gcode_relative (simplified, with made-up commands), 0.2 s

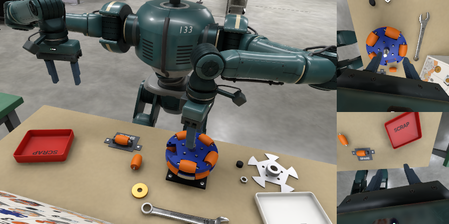R 327 -262 1020, 0 0 -100, 17 -99 0, 58. L 403 154 969, 1 0 -100, 98 -19 1, 58. Base. Camera 837 174 1369, -78 -17 -61, -24 97 5

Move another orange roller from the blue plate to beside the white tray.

T2 G91 G1 X-2.2 Y37.8 Z-19.8 A0.0 B0.3 C-3.5 S57.8
